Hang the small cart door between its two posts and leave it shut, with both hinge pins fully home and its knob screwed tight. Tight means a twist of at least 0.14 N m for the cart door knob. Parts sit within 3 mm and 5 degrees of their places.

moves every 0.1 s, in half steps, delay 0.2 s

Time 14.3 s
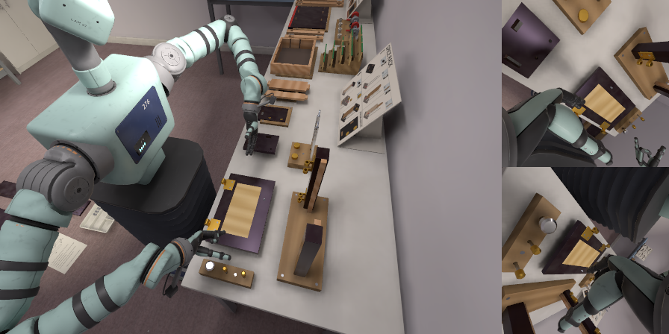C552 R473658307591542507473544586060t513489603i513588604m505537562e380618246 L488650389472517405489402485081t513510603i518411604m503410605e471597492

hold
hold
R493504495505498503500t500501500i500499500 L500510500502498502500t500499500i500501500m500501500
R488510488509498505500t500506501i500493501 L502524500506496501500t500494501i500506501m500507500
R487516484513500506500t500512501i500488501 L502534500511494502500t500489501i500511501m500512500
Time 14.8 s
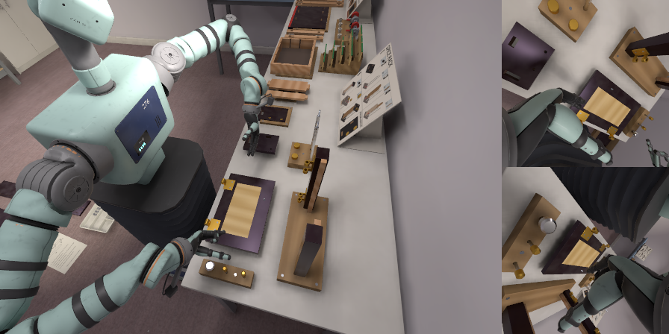C552 R473658307590542508473543586060t513490603i513587604m505537562e380617245 L488651389469521407483403483081t513510603i518411604m503410605e472598492

R485518480515500508500t500515501i500490500 L502540500512494502500t500485501i500514501m500512500
R484520478517498507500t500513500 L502544498514496500500t500487500i500512500m500512500
R485520480517498507500t500512500i500494499 L502544498514496500500t500488500i500511500m500512500
R483520481517498507500t500513500i500491500 L502544500514494502500t500488500i500511500m500512500
R483520481515498508500t500512500i500489500 L502544500514494502500t500494500i500511500m500512500
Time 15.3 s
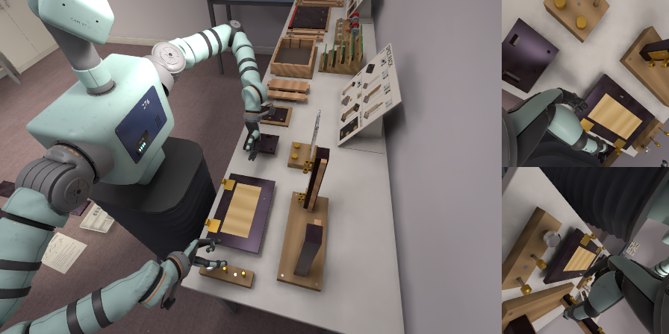C552 R469664302587546515469528591037t513506604i513573606m505537562e374618247 L489663389473531409485405472055t513494605i518427606m504425605e476603488

R483520481515500508500t500505500 L502544498514494502500t500495500i500505500m500505500
R483520481517500507500t500503499i500496499 L502546500514494500500t500497500i500504500m500505500
R485520480517498507500t500499500i500497500 L502542500512496500500t500497500m500502500
R485518480515498508500i500498500e488530516 L500538498510496500500t500499500m500501500
R487516484513500506500t500503499i500494499m500500499e488530516 L500534498508498501500t500496499i500504499m500502499
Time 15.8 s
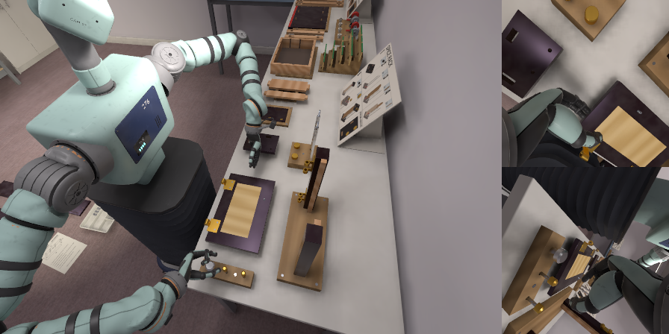C552 R464671296583549525466509594020t513517604i513562605m505537562e369625251 L491678388477543413489410459033t513485605i518439606m504439605e480610483

R488514488511500504500t500501500i500498500m500499500e492524513 L500528498t500498500i500501500m500501500
R493506495507500503500t500503500i500497500e497512507 L498524498502498500500
Rt500506499i500494499m500500499e500504502 L498522498i500498500
Rt500501500i500499500m500501500 L497520496i500499500
Ri500502500 L498516498
